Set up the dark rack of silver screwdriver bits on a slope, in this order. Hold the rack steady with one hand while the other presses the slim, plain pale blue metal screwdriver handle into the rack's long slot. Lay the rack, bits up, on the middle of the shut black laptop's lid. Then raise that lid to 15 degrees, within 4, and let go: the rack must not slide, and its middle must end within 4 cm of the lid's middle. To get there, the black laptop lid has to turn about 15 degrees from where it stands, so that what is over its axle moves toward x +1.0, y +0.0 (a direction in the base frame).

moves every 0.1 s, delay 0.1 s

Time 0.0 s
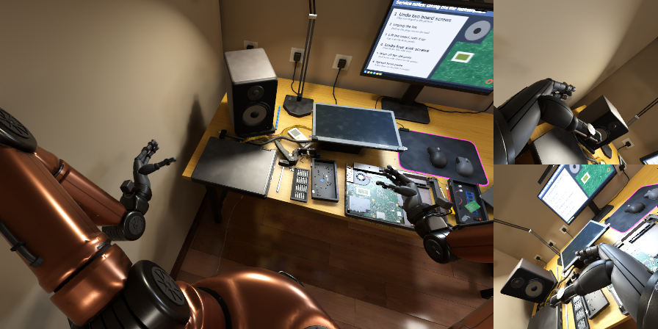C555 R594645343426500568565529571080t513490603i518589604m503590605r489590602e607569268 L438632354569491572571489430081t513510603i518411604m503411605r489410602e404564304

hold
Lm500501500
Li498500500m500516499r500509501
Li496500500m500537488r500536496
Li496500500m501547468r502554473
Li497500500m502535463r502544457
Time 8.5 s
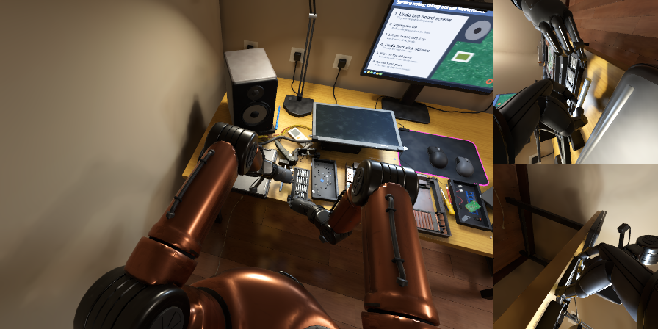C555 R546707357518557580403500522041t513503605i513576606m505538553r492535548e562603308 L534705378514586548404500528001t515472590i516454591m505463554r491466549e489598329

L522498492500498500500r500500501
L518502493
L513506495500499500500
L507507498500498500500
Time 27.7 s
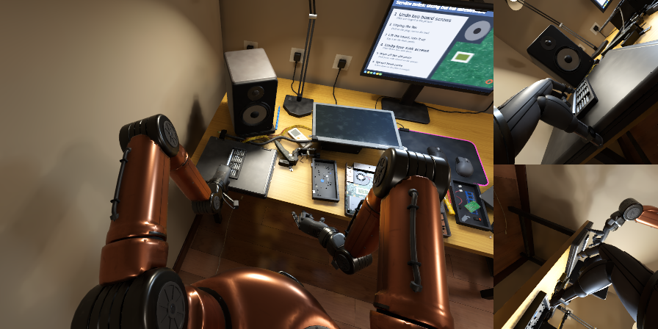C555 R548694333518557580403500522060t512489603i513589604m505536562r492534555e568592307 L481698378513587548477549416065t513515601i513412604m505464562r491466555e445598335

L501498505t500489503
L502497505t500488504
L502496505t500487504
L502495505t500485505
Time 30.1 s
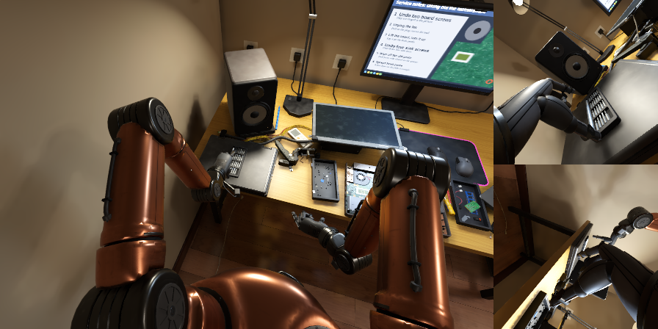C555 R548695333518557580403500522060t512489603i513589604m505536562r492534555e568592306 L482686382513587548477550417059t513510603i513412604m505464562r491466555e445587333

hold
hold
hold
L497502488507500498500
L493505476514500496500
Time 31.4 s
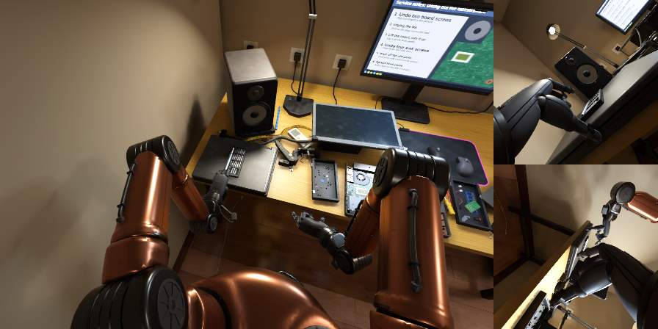C555 R548695333518557580403500522060t512489603i513589604m505536562r492534555e568592306 L480695374520564574483577438060t513511603i513412604m505464562r491466555e443613333

L503500508
L503500509
L502500509t500495502
L502500509t501492503
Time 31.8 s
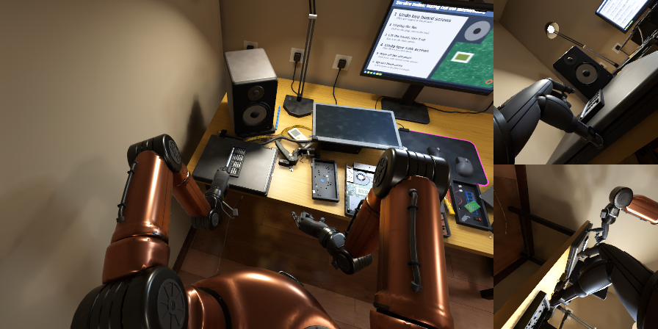C555 R548694333518557580403500522060t512489603i513589604m505536562r492534555e568592307 L481695378520565573483576437066t512517601i513412604m505464562r491466555e444612333

Lt501489504
Lt501485505
Lt501483506
Lt501482506
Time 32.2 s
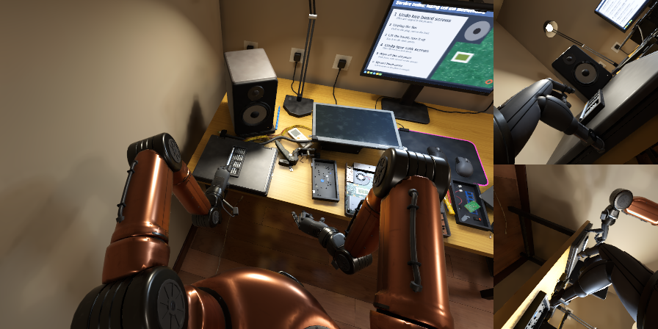C555 R548694334518557580403500522060t512489603i513589604m505536562r492534555e568592307 L481695378520566572482575436069t512519600i513412604m505464562r491466555e444611334

Lt501481506
L502499506t501479506
L501498506t501477507
L501497507t501476507
L501496507t501474507
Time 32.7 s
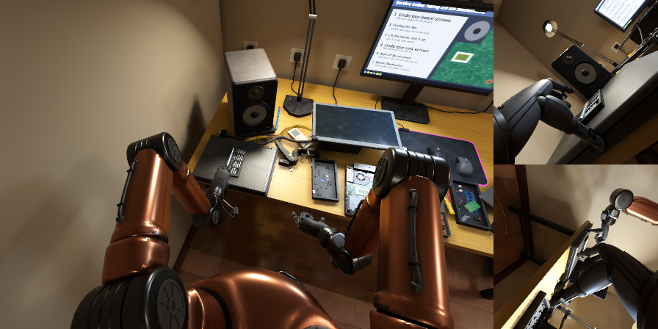C555 R548694334518557580403500522060t512489603i513589604m505536562r492534555e568592307 L481695378520566572482575436068t512519600i513412604m505464562r491466555e444611334

L502495507t501472507
L502495506t501471507
L502493506t501470507
L502492507t502469507
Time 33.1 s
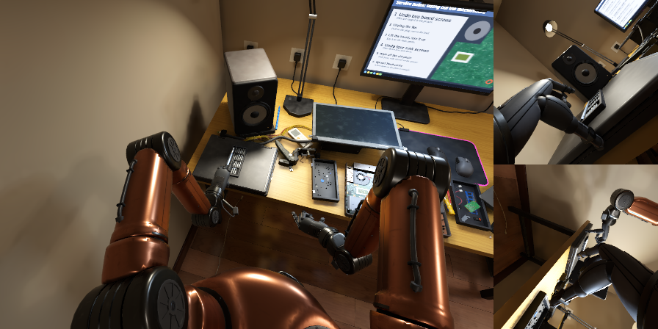C555 R548694333518557580403500522060t512489603i513589604m505536562r492534555e568592307 L481694378520567572482575436066t512517601i513412604m505464562r491466555e444610334

L502491507t502468507
L502490507t502466507
L502489508t502466506
L502488508t502465506
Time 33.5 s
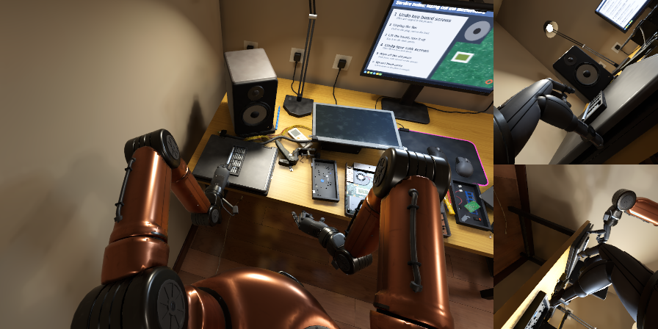C555 R548694333518557580403500522060t512489603i513589604m505536562r492534555e568592307 L481691378520567572482575436065t513516601i513412604m505464562r491466555e444608334

L502487509t502464506
L502486510t501464505
L503486510
L503486511t501464505
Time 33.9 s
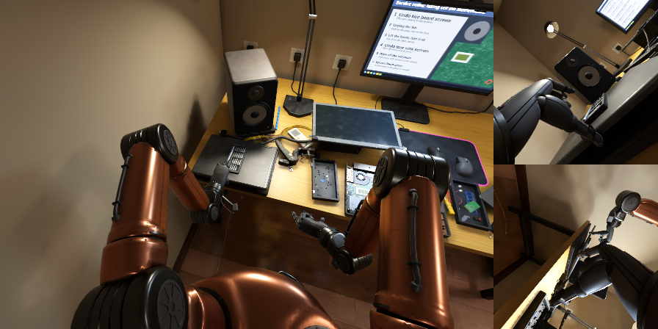C555 R548694334518557580403500522060t512489603i513589604m505536562r492534555e568592307 L481688379520567572482574435064t513515602i513412604m505464562r491466555e443605334

L503487511
L503489511
L503492511t501466505
hold
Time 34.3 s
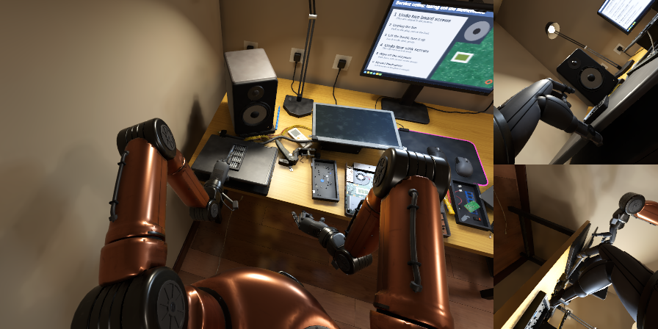C555 R548694334518557580403500522060t512489603i513589604m505536562r492534555e568592307 L481684379520567571482574435063t513513602i513412604m505464562r491466555e443601335

hold
Lt501466505
hold
L502496510
L502494510t500467505
hold
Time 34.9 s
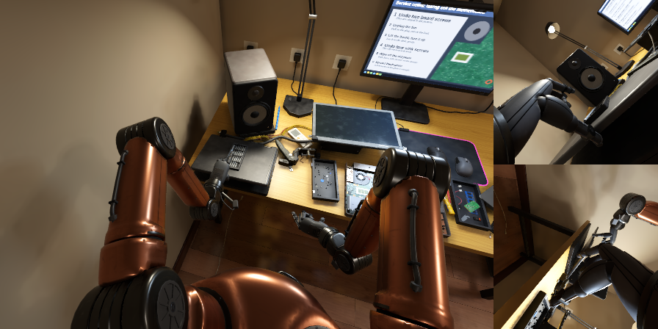C555 R548694334518557580403500522060t512489603i513589604m505536562r492534555e568592307 L481683379520567571482574435063t513514602i513412604m505464562r491466555e443600335

hold
L501499503
L498501495
L496502488502500500500
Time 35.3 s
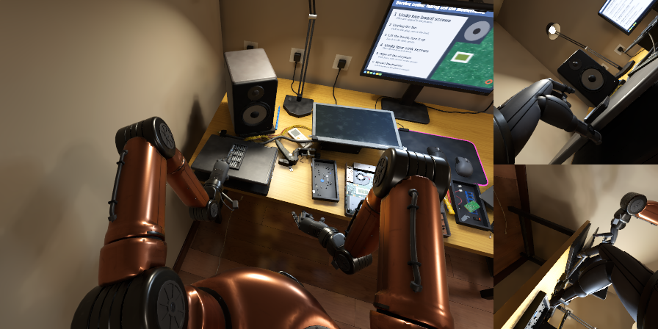C555 R548694334518557580403500522060t512489603i513589604m505536562r492534555e568592307 L481684378520567572482575436058t512509604i513412604m505464562r491466555e443600334

L495502480499500501500
L499502471494500502500t500484501
L504503464489500503500t500504500
L510502464486500504500t500522497
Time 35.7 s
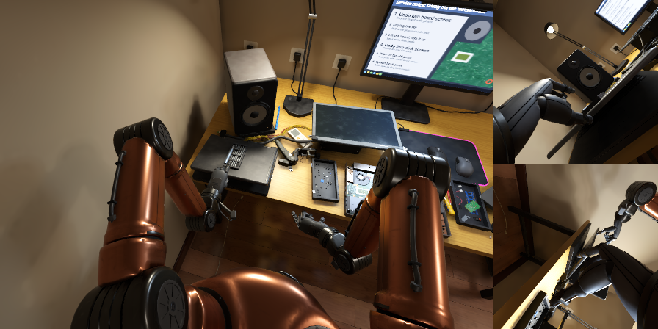C555 R548695333518557580403500522060t512489603i513589604m505536562r492534555e568592306 L480685365518573566480568430034t513485607i513412604m505464562r491466555e442599334

L513502468485500504500t500524496
L513501476487500503500t500518496
L511501484489500503500
L507500492493500502500t500504499
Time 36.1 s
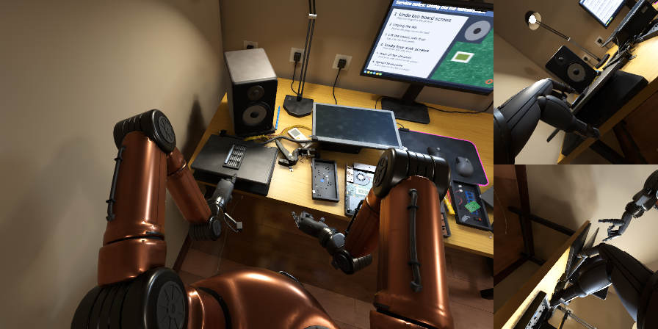C555 R548695333518557580403500522060t512489603i513589604m505536562r492534555e568592306 L485686355514584552478554419057t512508604i513412604m505464562r491466555e444595334

hold
hold
L499500500
hold
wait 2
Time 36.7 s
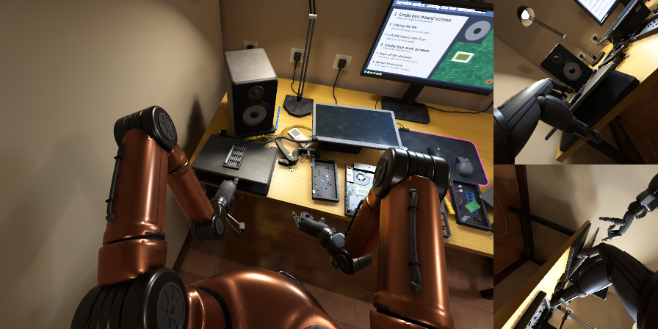C555 R548695333518557580403500522060t512489603i513589604m505536562r492534555e568592306 L486686353513587548477550417060t512510603i513412604m505464562r491466555e445593334

L500500500
hold
hold
L499500500
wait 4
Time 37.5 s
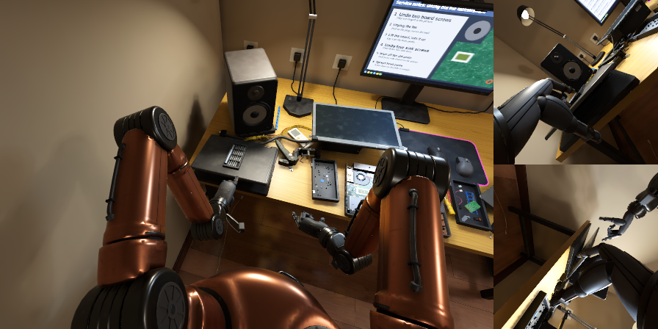C555 R548695333518557580403500522060t512489603i513589604m505536562r492534555e568592306 L485687353513587548477550416060t512510603i513412604m505464562r491466555e445593334

hold
hold
hold
hold
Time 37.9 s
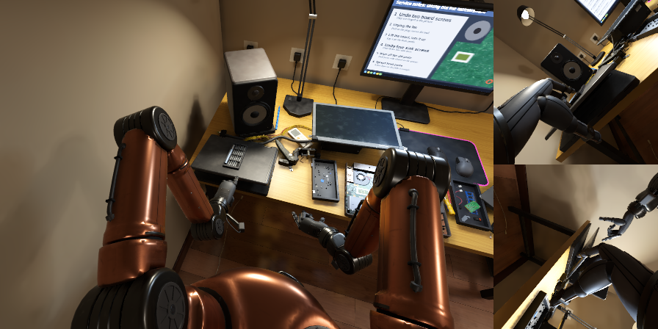C555 R548695333518557580403500522060t512489603i513589604m505536562r492534555e568592306 L485687353513587548477550417060t512510603i513412604m505464562r491466555e445593334

hold
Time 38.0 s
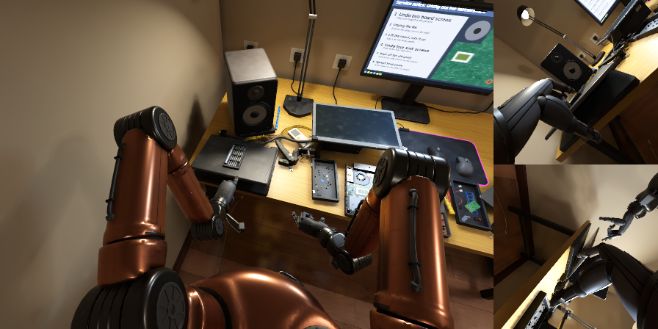C555 R548695333518557580403500522060t512489603i513589604m505536562r492534555e568592306 L485687353513587548477550417060t512510603i513412604m505464562r491466555e445593334

hold
hold
hold
hold
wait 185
done
